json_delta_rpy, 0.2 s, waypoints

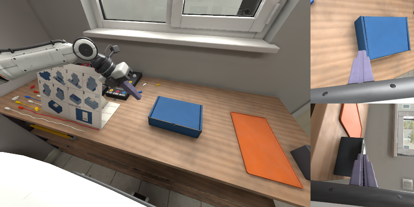R 377 -571 862, 80 58 -16, 19 1 98, 1. L 480 222 941, 26 -46 -85, -1 -88 47, 0. Base. Camera 146 26 1278, 67 22 -71, 32 -95 0

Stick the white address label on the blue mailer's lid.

{"right": {"position": {"x": -0.4, "y": -0.2, "z": -3.8}, "rotation": {"roll": -0.1, "pitch": 0.6, "yaw": 0.0}, "grip": 0.03}, "left": {"position": {"x": 0.5, "y": -0.2, "z": -0.6}}, "base": {"forward": 0.2, "left": 0.0, "turn_left": 0.0}}
